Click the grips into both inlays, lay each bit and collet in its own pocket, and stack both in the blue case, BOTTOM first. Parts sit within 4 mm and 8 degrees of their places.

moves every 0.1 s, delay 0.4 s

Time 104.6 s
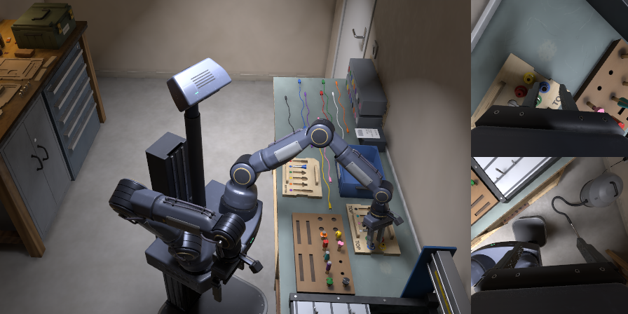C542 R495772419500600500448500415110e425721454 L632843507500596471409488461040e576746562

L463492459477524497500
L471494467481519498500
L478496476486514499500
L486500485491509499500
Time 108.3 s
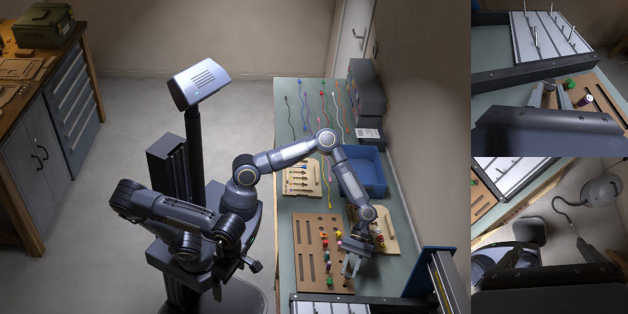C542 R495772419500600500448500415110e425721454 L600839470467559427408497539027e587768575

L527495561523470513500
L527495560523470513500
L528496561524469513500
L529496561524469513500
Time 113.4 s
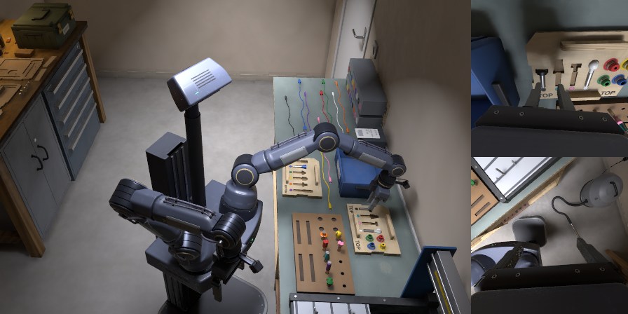C542 R495772419500600500448500415110e425721454 L640843557476597496481492402032e583757567

L471492455477532497500
L470492454477532497500
L470492454477532497500
L471492455477532497500
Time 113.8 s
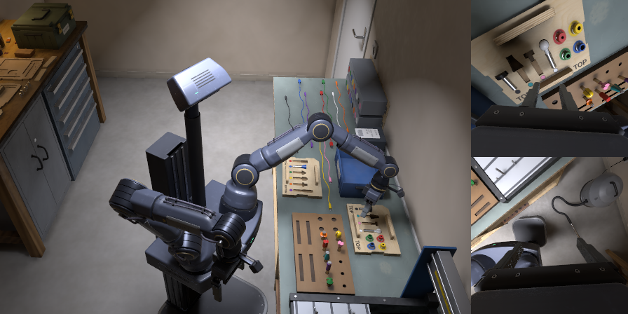C542 R495772419500600500448500415110e425721454 L629838540475594479443468425040e577748571

L471492455478533497500
L470492454478533497500
L471492455477532498500
L470492454477533498500
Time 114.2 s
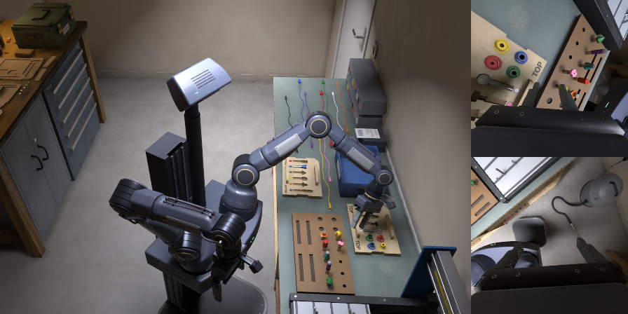C542 R495772419500600500448500415110e425721454 L617835520464586463415454475040e576748574

L471492455477532497500
L469492454477532497500
L471493457478530497500
L474494460480529497500
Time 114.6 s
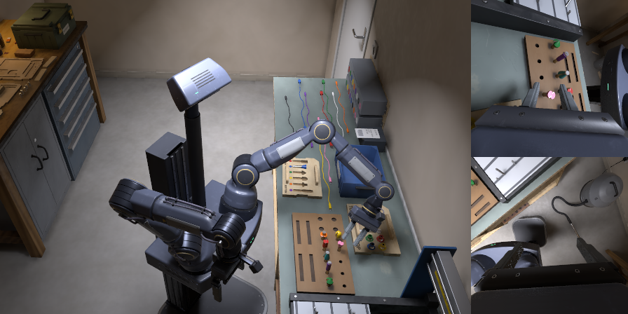C542 R495772419500600500448500415110e425721454 L604832500447573458415458534040e581754572

L478500466483525498500
L482506474486519498500
L487514482490513499500
L492518490494507499500
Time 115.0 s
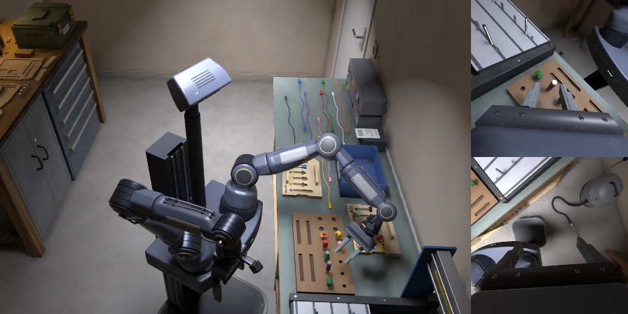C542 R495772419500600500448500415110e425721454 L592829480431563464442482580040e587764561

L496519496
L499515499
L500510501500500500500
L500506501
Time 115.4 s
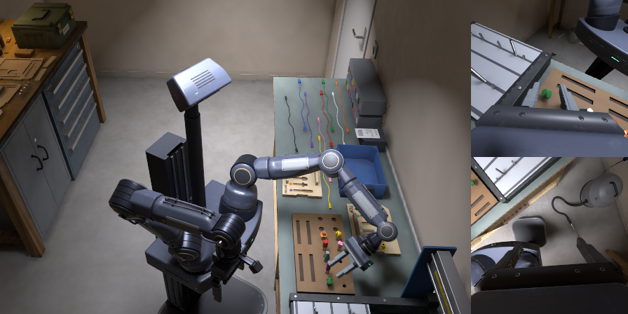C542 R495772419500600500448500415110e425722454 L585833469424559473465499594040e589774549

hold
L499500501
hold
hold
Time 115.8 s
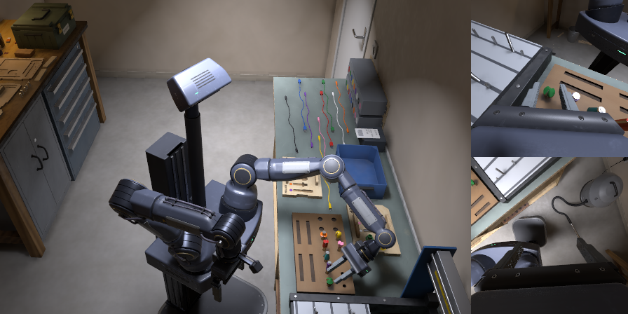C542 R495772419500600500448500415110e425722454 L585839468423558473467500594040e589779546

hold
L499505501
L499512501
L499516501
L499515501
L499511501
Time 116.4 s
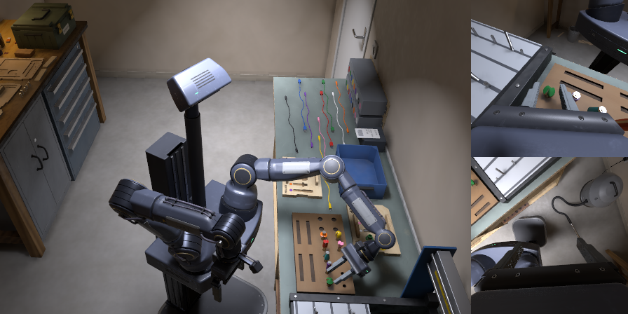C542 R495772419500600500448500415110e425722454 L585840468424558473467500594040e589779546

L499506501500499500483
L499502501
hold
hold
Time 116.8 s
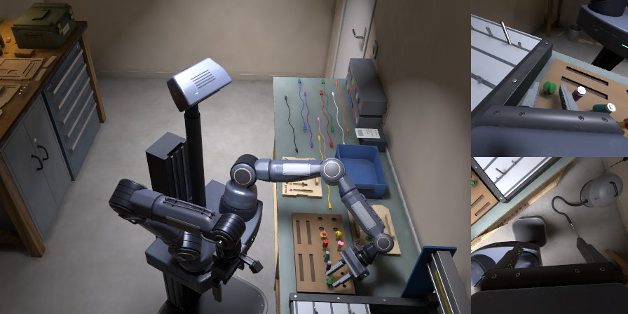C542 R495772419500600500448500415110e425722454 L585846468423558473467500594040e590783546

hold
hold
hold
L499499501500501500495
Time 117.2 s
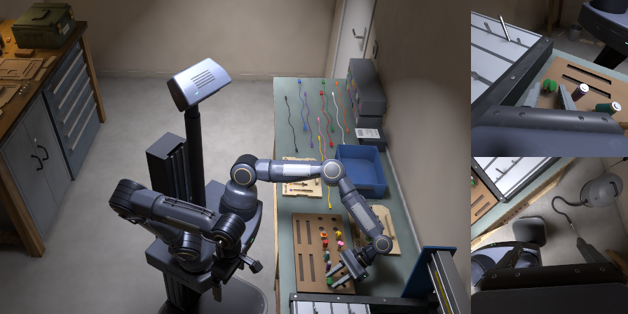C542 R495772419500600500448500415110e425722454 L585848468424558472466500594029e590783546

hold
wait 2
L500495500
L500490500
L499482501
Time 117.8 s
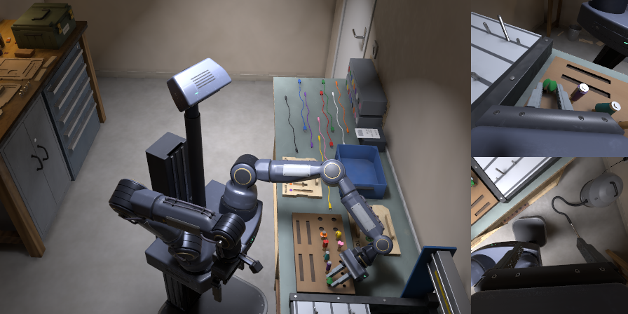C542 R495772419500600500448500415110e425722454 L585848469423558473467500594027e590784546

L499473501
L499463501
L499456502501499500500
L499457506502498500500
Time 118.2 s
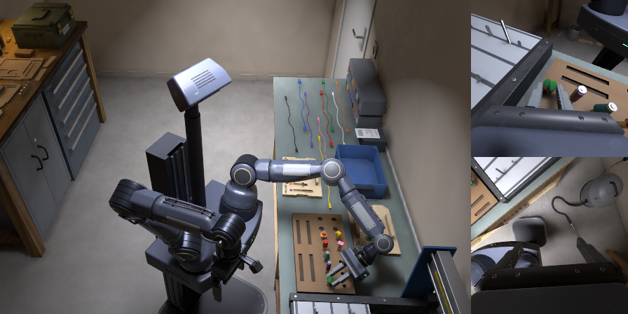C542 R495772419500600500448500415110e425722454 L585845468424558473467500594027e590783546

L499461512503496501500
L498471523506490501500
L497481535510485501500
L497493549514480502500
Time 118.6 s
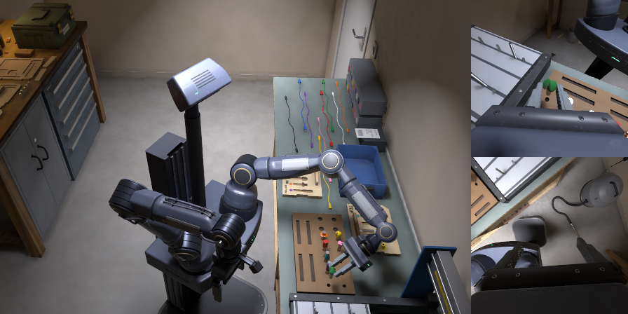C542 R495772419500600500448500415110e425722454 L585829469424559473465499594027e588774548

L497502559517476503500
L496507564519473503500
L496509566521472503500
L495510566521473503500
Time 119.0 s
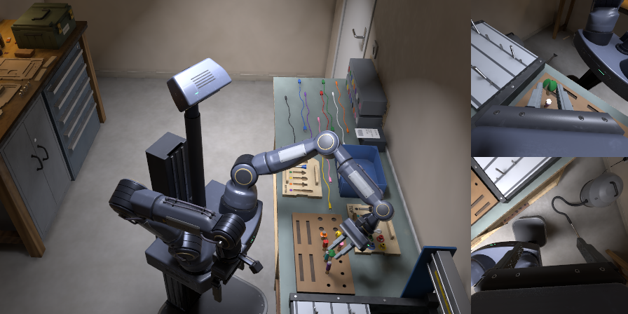C542 R495772419500600500448500415110e425721454 L584818481429562467450488586027e585760560

L495510567520472503500
L496510566520472502500
L496510568521472502500
L496510568521472503500
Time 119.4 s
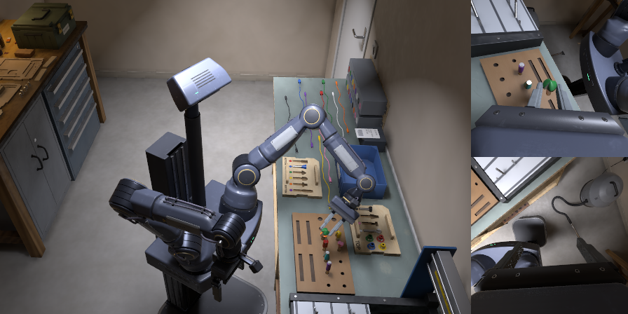C542 R495772419500600500448500415110e425721454 L582822509442570459421464551027e572744581

L496510568521472503500
L495511569521471503500
L495511569521471503500
L496511570522471503500
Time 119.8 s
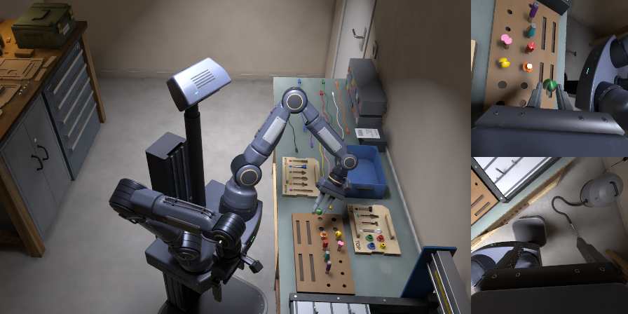C542 R495772419500600500448500415110e425721454 L580826538457581459412453500027e554731590

L496511570522471503500
L496511570522471503500
L497510570522471503500
L497510567521473502500
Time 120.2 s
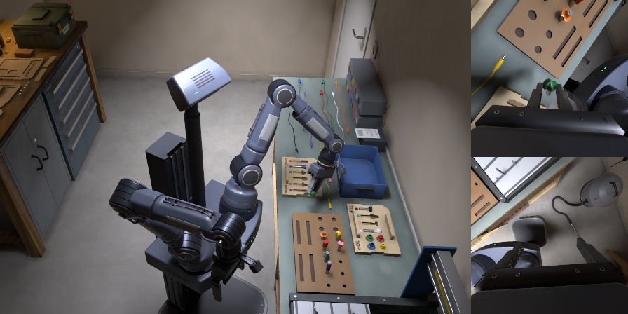C542 R495772419500600500448500415110e425721454 L578831568469590470426457448027e541724592

L497510563520474502500
L498509552516479502500
L499507539512485502500
L499507523508491501500
